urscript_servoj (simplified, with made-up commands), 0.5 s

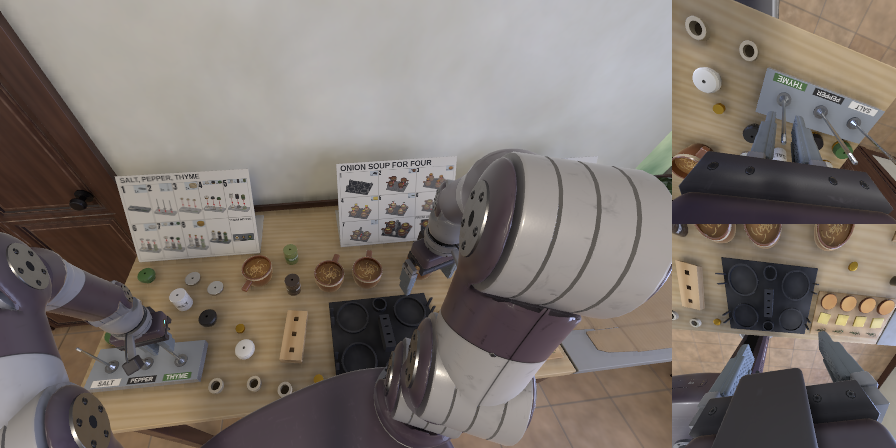R joints 38 -10 12 133 -1 44 -38, 240 -332 1173, 0 -1 -100, 0 -100 1, 94. L joints 12 24 29 106 1 21 -21, 397 258 1002, 1 0 -100, 14 99 0, 24. Torso joints 830. Base. Head -22 48. Camera 15 -30 1704, 62 -26 -74, -38 -92 0
right: servoj([0.6693, -0.1709, 0.2130, 2.3270, -0.0102, 0.7655, -0.6625])
right: rq_move(0)
left: servoj([0.2069, 0.4178, 0.5057, 1.8524, 0.0096, 0.3589, -0.3603])
left: rq_move(189)
set_torso([0.830])
set_base([0.000, 0.000, 0.0000])
set_head([-0.3923, 0.8348])

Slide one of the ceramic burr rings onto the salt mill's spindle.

right: servoj([0.6676, -0.1700, 0.2129, 2.3262, -0.0106, 0.7657, -0.6605])
left: servoj([0.1704, 0.2746, 0.4511, 1.9386, -0.0102, 0.5193, -0.1582])
set_base([0.000, 0.000, -0.0005])
